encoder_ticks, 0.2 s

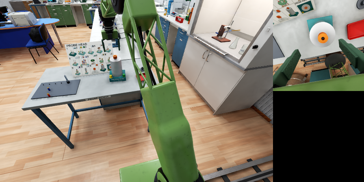R joints -11 37 75 0 68 11, 938 166 285, 0 0 -100, 0 -100 0, 104. Torso joints 633. Base. Camera 20 176 679, 71 -16 -69, -22 -97 0
1926,2467,2906,2048,2819,2170,104,633,0,0,2048

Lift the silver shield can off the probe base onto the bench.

1930,2474,2923,2048,2794,2166,104,633,0,0,2048
